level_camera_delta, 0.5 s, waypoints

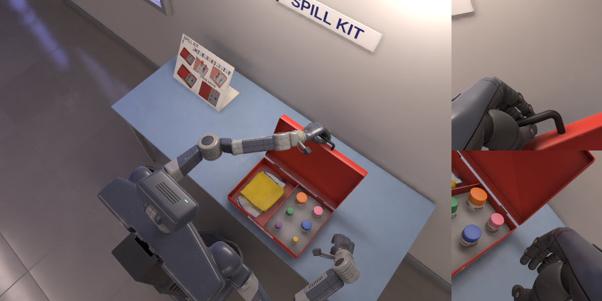R 394 1333 222, 0 100 0, 39 1 92, 31, tips 15 24 124, 21 69 126, 4 70 125, -13 70 122, -27 72 110. L 392 1187 654, 66 75 -2, -59 49 -64, 0, tips 15 -40 124, 22 -54 125, 4 -46 123, -12 -48 122, -27 -50 110. Base. Camera 2393, -4 89 46, 100 4 0

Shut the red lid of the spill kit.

R499499500500500500499t500500500i500501500m500500500r500500500l500500500 L443480441500500500501t504474488i498515494m501503498r500500500l500500500 B500500500
